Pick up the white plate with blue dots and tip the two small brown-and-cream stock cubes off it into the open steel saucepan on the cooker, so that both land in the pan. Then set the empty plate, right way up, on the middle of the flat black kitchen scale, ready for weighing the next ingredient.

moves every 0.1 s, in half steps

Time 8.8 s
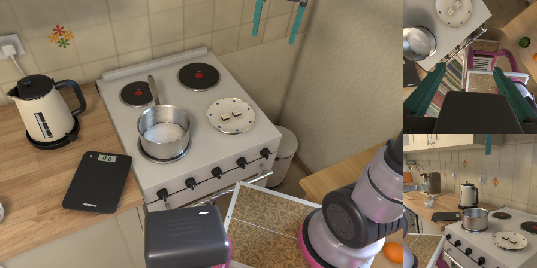C550 R549612423500600500595500468080e589547335

R496500499500500500460
R499512502501500504460
R502530508502498508460
R508556517504498517500
R515582527507496527500
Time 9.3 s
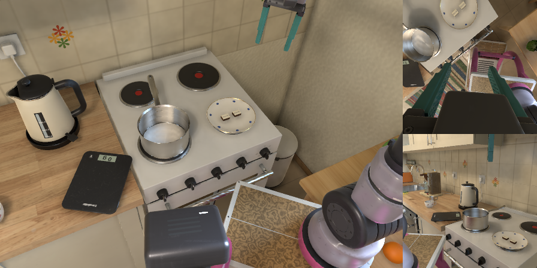C550 R551620426491600502595509469047e589547335

R521598534508496531460
R519606535510496533478
R519606535510496535500
R521604536510496535500
R522604538509496535500
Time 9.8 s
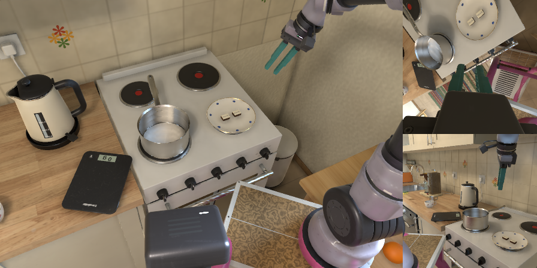C550 R557647436461592508588540475018e590548341

R521604536508496533500
R523602534510496533500
R523602534510496535500
R521602534510496535500
R521602536508496533500
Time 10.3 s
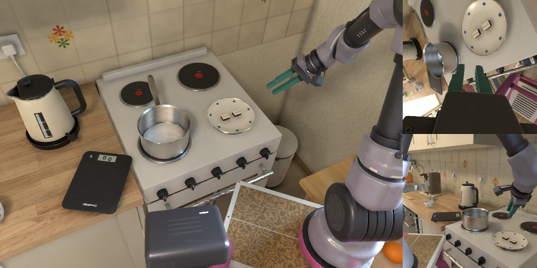C550 R564674445435575512573566482018e592554368

R523600534508494533500
R523600536510494535500e564588645
R523598534510496535500
R522596532510496533500
R521582528509496527500
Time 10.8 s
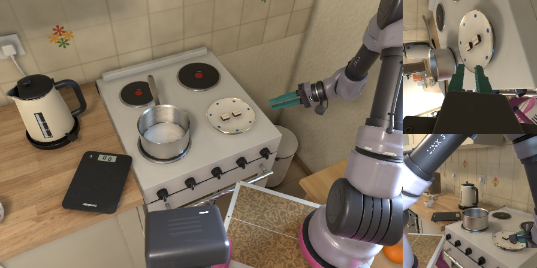C550 R571700455415551514550586491018e608577403

R513560519505498519500
R504534509503500512500
hold
hold
R498500499
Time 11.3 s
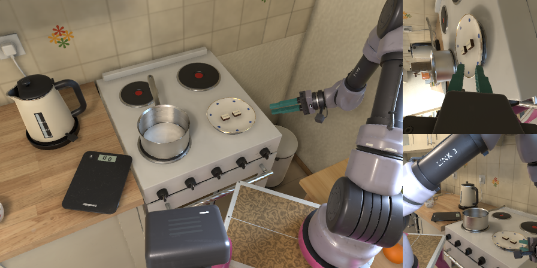C550 R572706457411544514543590493018e616588411

hold
R494508499
R485518499
R472534503
R460546504
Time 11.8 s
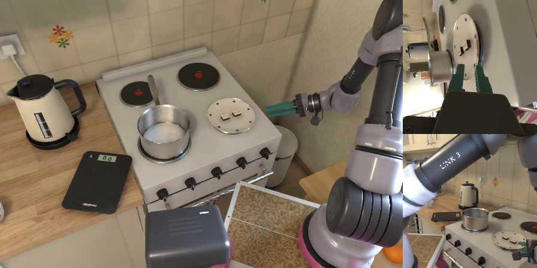C550 R569711457411544514543590493018e616591413

R454548505
R454540505
R458528506
R464516505
R472508503
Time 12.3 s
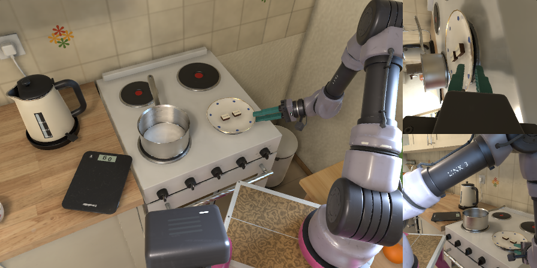C550 R559719459411544514543590493018e612598420

R480504501
R487502499
Re499506504
hold
R498500499500500500482
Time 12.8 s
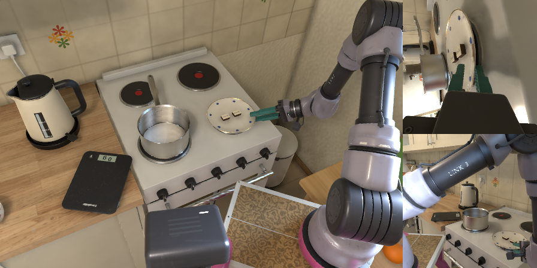C550 R556720459411544514543590493018e609598420

hold
hold
hold
hold
R498496499
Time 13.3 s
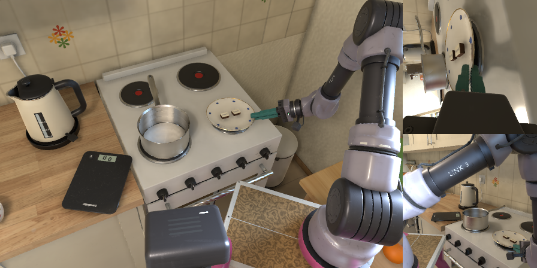C550 R556719459411543514543590494003e610599420

R496484499
R491460496
R482432492
R481428490
R484442492
